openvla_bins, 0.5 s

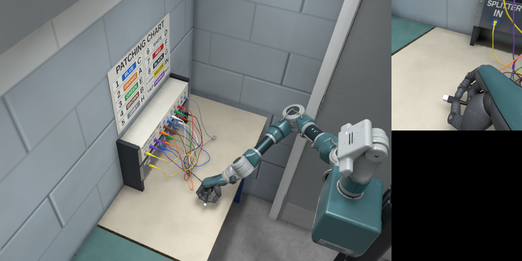R 42 302 1519, -24 93 28, -94 -29 17, 0, tips 18 36 106, 19 57 108, 7 45 63, -10 43 56, -22 42 51. Base. Camera 1345, 4 -69 -72

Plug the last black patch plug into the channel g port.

135 90 135 119 198 181 0 129 134 125 129 124 125 128 128 128 128 128 128 128 128 128 128 128 128
